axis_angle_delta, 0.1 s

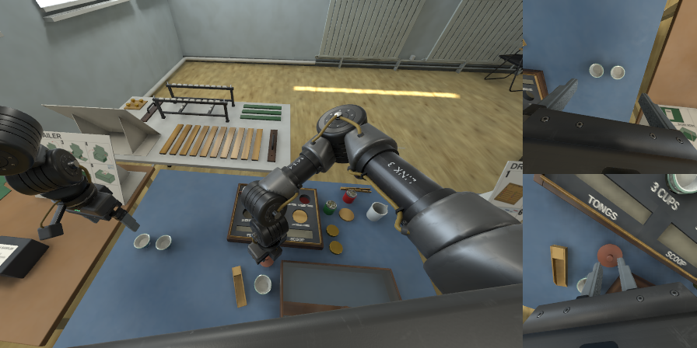R 323 -48 58, 0 0 -100, 54 -84 0, 28. L 399 359 223, 0 0 -100, 31 95 0, 110. Base. Camera 127 -8 692, 65 -7 -76, -11 -99 0

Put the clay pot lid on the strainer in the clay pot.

right position: 0.0 0.0 -1.2
left position: 0.0 0.0 0.0
base: 0.0 0.0 0.0
